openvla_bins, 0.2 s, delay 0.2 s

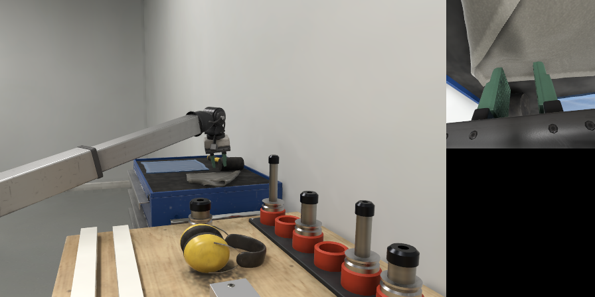R -16 56 1428, 10 95 30, -99 13 -8, 31. Camera 369, 0 -99 -14

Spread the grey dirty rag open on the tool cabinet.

99 129 110 116 126 133 93
